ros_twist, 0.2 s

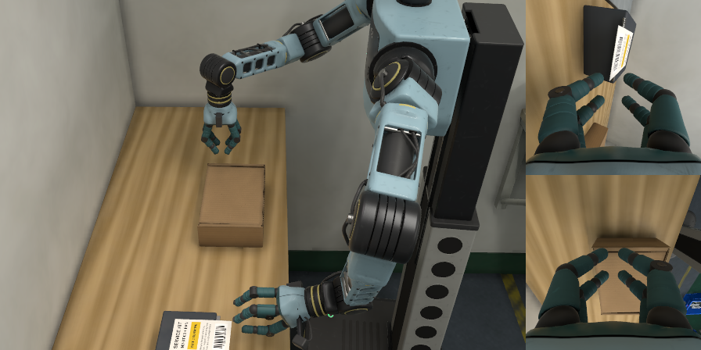R 468 -96 135, 0 0 -100, -99 -10 0, 12, tips 19 -14 131, 19 14 131, -19 14 131, -19 -15 131. L 335 408 91, 94 8 -34, 32 18 93, 25, tips 19 21 131, 19 -21 131, -19 -21 131, -19 21 131. Base. Camera 207 1138 1045, 10 -77 -63, -99 -12 0

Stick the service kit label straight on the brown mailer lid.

right_twist: {linear: {x: 0.000, y: 0.000, z: 0.000}, angular: {x: 0.00, y: 0.00, z: 0.00}}
right_gripper: {position: 0.013}
right_thumb: {thumb_x: 0.000, thumb_y: 0.000, thumb_z: 0.000}
right_index: {index_x: 0.000, index_y: 0.000, index_z: 0.000}
right_middle: {middle_x: 0.000, middle_y: 0.000, middle_z: 0.000}
right_ring: {ring_x: 0.000, ring_y: 0.000, ring_z: 0.000}
left_twist: {linear: {x: -0.049, y: 0.093, z: -0.024}, angular: {x: 0.36, y: -0.28, z: -0.13}}
left_gripper: {position: 0.025}
left_thumb: {thumb_x: 0.000, thumb_y: 0.000, thumb_z: 0.000}
left_index: {index_x: 0.000, index_y: 0.000, index_z: 0.000}
left_middle: {middle_x: 0.000, middle_y: 0.000, middle_z: 0.000}
left_ring: {ring_x: 0.000, ring_y: 0.000, ring_z: 0.000}
cmd_vel: {linear: {x: 0.000, y: 0.000}, angular: {z: 0.00}}
